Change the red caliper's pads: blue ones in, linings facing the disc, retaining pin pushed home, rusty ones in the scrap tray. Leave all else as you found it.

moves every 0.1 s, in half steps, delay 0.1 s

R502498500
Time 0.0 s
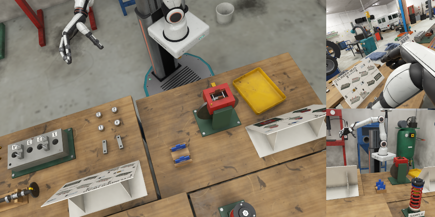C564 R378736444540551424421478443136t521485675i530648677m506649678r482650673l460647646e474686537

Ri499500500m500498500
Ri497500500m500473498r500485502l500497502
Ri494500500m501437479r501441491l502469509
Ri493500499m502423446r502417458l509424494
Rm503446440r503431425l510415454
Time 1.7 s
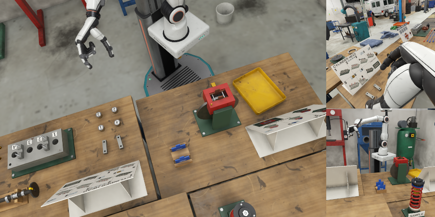C564 R401736429535571439419489442061t522509677i522620678m509562605r486557594l470556585e490686543

R595506443520502500500t500510499i500488488
R595510443516502499500t500509494i501488481
R596512447514502499500t500510486i500495490
R598518453514502497500t501508483i501497491
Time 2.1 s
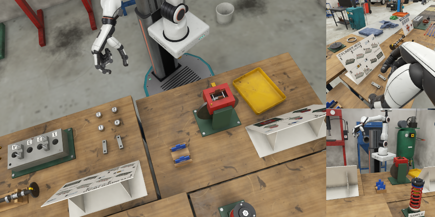C564 R421739417533579449418498443037t522523673i523602662m509562605r486557594l470556585e493687550

R603522458514504497500t500503491i501498496
R603526464512504497500t501504491
R604530472512504497500t500506498i500496500m500500498r500500498l501500499
R609536480512506497500t500501497i500500499m501500500r499500500l501500500
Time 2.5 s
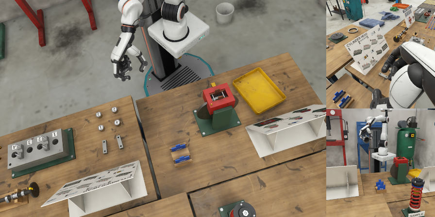C564 R446745408533584457416505446027t523532657i523600657m509562605r486557594l470556584e489687553

R613540488510508497500t500501501i501497499m500499500r500500499
R616544499510508497500t501500498i500502500m500500501r500500501
R613550510510508497500
R612552518508510497500
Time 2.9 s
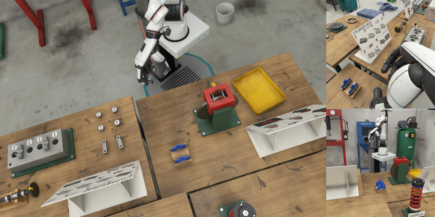C564 R471755407530587461412509453026t523533656i524600656m509562605r486557594l470556585e484687555

R613556526508510497500
R612558534506510497500
R606560538506510499500
R607562544506512499500
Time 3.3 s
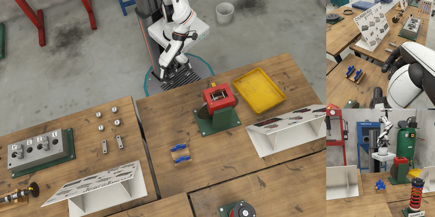C564 R495767414526589462408510461026t524533655i524600657m509562605r486557594l470556585e479687553

R605564549504512500500
R599564551500512502500
R589562546498512504500
R578556539497512506500
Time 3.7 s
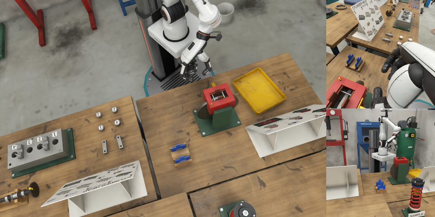C564 R514779423519589459405507470026t524533655i524600657m509562605r486557594l470556585e479686547

R557546529497510506500
R536532517499508506500
R517518507500504502500
hold
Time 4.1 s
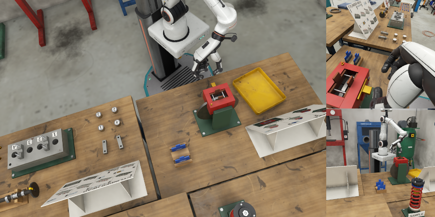C564 R525787428510588454403500477026t524533655i524600657m509562605r486557594l470556585e486686536

hold
hold
hold
hold
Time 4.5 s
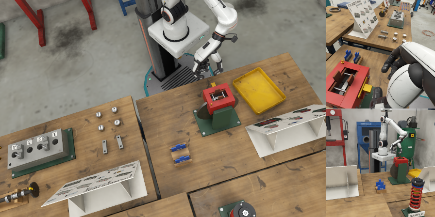C564 R525788428511588454403500477026t524533655i524600657m509562605r486557594l470556585e486686536

hold
hold
R498498500
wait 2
R498502500t500502500i500499500
R503510494t500507500i500495500
R509518487
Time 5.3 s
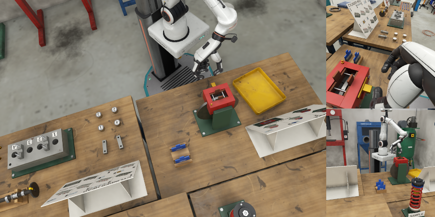C564 R525789428511588454403501477023t524536655i524599657m509562605r486557594l470556585e487686536

R516530478500498502500i501495500
R520540474i501495500
R518542476i501495500
R510536483498500498500t501501500i500495500
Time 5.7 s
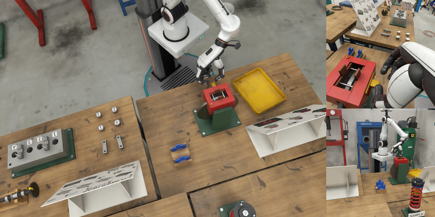C564 R529797423511589455403499476015t524540655i525592657m509562605r486557594l470556585e494687528

R505524489t501502500i500495500
R502514498t500503500i500495500
Rt500504500i501495500
Ri501495500
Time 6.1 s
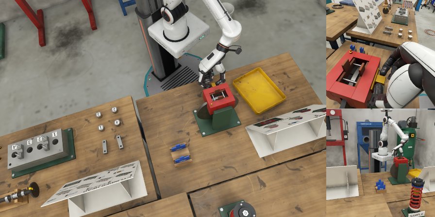C564 R530800421511588454403500476009t524543655i525587657m509562605r486557594l470556585e496688525

Rt500504500i500495500
Rt500500499i500499499
R498500500t501505497i501494497m500500498r500500498l500500498
Rt501510495i502489494m500499495r500500496l500500496
R498498504t502514494i503486493r500500496l501500496
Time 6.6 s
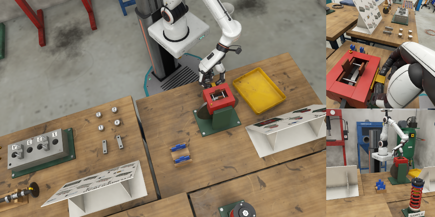C564 R530801421511588454403500476006t524545655i526584656m509562604r486557593l470556584e496688525

R495498512m500500495r500500496l501501496
R492498523t501515494i502486493m500500495r500500496l501501496
R486498541t501515494r500501496
R481498560m500500496r500501496l500501497
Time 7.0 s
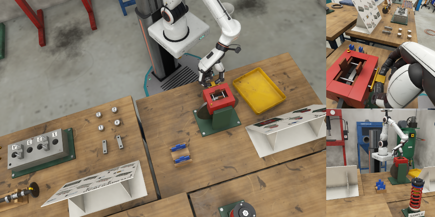C564 R529800425511588454403500476005t524546654i525583656m509561597r486557587l470557578e493687529

R480500566m500500496r500501496l500501497
R482502564
R486502547m500501496r499501497l500501497
R491502529
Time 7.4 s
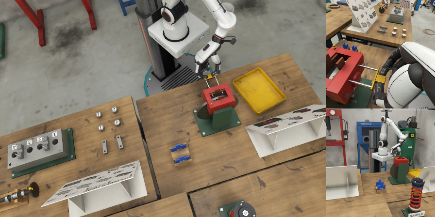C564 R526801437511588453403500476005t524546654i526583656m509561593r486558583l470558575e488686535

Rm500502498r499502498l500501498
R498500502
hold
Rm500501499r500502499
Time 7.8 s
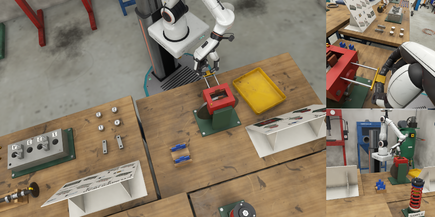C564 R525801441511588454403500476006t524546654i526583656m509563590r486559580l469559573e486686537

Rt501511496i502489495
Rt501504499i501496499r500500499
R500498500t500499500i500501500m500499501r500499500
R500496500t500499500
R498496500t500498499i500501499
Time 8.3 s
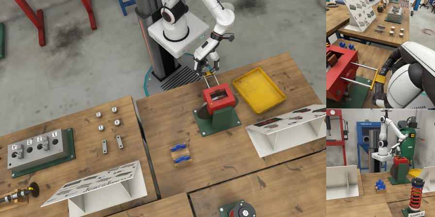C564 R525801440511588454403500476008t524545655i526584657m509564589r486560580l469559572e486686537

R498496500t500498499i500502499
R498494500t500495499i499507499m500500502r500499502l500499502
R498488500t499489502i498513500m500499508r500496504
R500478498t499489502i498513500m500500508r500498508l501497507
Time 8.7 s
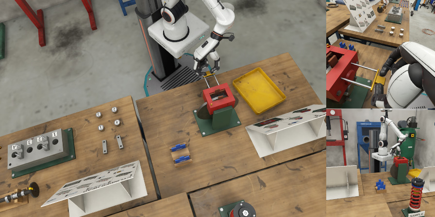C564 R525800440511588454403500476012t524542654i525587656m509563590r486559580l469559573e485686538

R503460490t500495500m500500509l501498505
R508442475i500503500m500499507r500499505
R514436455498502500500m500499506r500500503l500500502
R520440434r500500503l500500502
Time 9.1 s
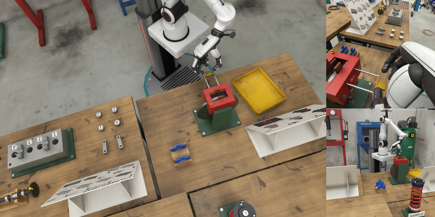C564 R526792438512588454403500476027t524533655i523600656m509562602r486557588l469556579e483685540

R523462424498502500500r500500503l501500502
R523482426496502500500r500500503l501500502
R517498446496502500500l501500502
R511504467l500500503
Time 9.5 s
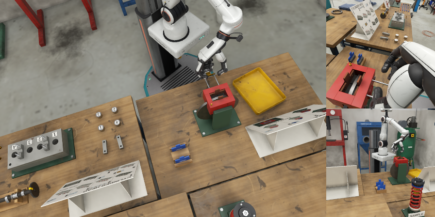C564 R530783423511588453403500478026t524533654i524600656m509562605r486556592l470556582e490686532

R505504484m500500501r500501501
R500502496498500498500l500499502
hold
hold
